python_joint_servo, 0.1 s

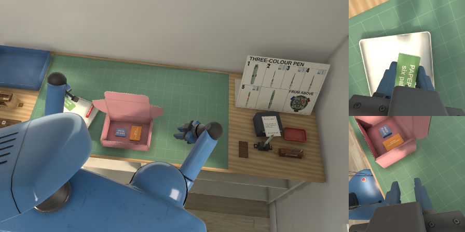R joints 28 9 103 43 -111 -80, 486 -271 155, 24 60 -77, 93 -37 0, 30. L joints 7 27 75 -12 -91 48, 631 328 106, 16 22 -96, 83 -56 1, 38. Torso joints 732. Base. Camera -94 -227 1381, 48 -1 -88, 9 -99 6
right.servo_j([0.490, 0.152, 1.806, 0.751, -1.930, -1.395])
right.gripper.move(0.030)
left.servo_j([0.120, 0.479, 1.305, -0.205, -1.591, 0.829])
left.gripper.move(0.038)
torso.move(0.732)
base.move(0.000, 0.000, 0.000)

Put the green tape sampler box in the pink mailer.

left.servo_j([0.088, 0.384, 1.510, -0.183, -1.684, 0.687])
left.gripper.move(0.029)
